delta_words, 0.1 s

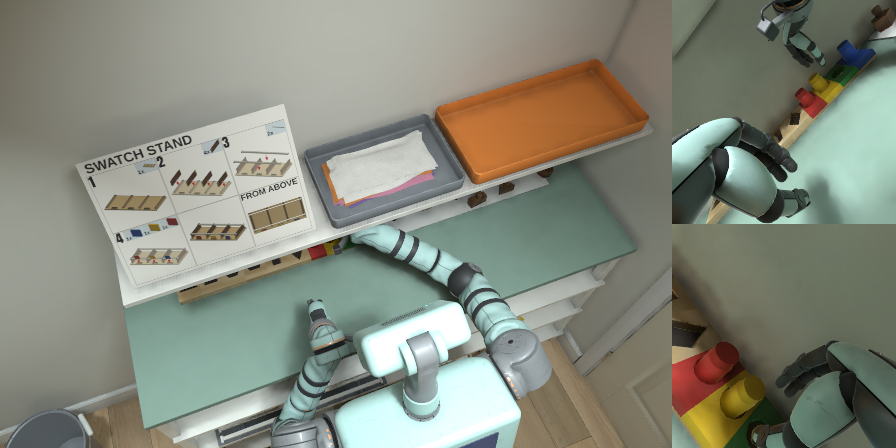R -52 1360 827, -8 99 12, -50 -14 85, 40, tips 12 13 104, 17 65 105, 3 65 105. L -99 1346 558, -9 97 23, 33 24 -91, 18, tips 13 -24 104, 18 -54 105, 3 -55 105. Base. Camera 1449, -3 85 53, 100 4 0

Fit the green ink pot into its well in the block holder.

R right 46 up 1 away 11 cw 3 tipright 1t500500500m500500500 L right 0 tipaway 0 close 1t500500500m500500500
